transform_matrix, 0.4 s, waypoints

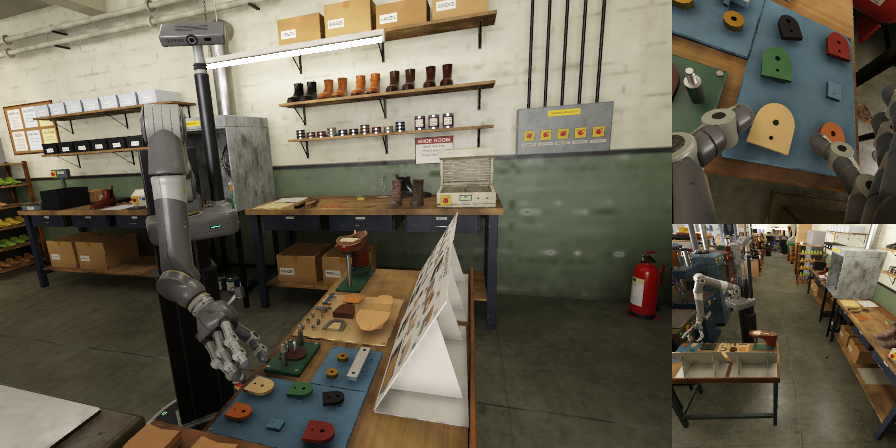R 663 47 882, 66 43 -61, 71 -63 31, 115, tips 0 -41 175, 30 97 175, 0 97 175, -30 39 178. Base. Camera 1471 -145 1367, -86 46 -21, 49 87 -7
matrix: 0.253 0.706 0.661 0.663 0.641 -0.634 0.432 0.047 0.725 0.315 -0.613 0.882; gripper: 0.115; thumb: 0.000 -0.041 0.175; index: 0.030 0.097 0.175; middle: 0.000 0.097 0.175; ring: -0.030 0.039 0.178
base: 0.000 0.000 0.000

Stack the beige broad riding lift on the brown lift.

matrix: 0.258 0.702 0.664 0.665 0.643 -0.638 0.424 0.045 0.721 0.318 -0.615 0.878; thumb: 0.000 -0.042 0.174
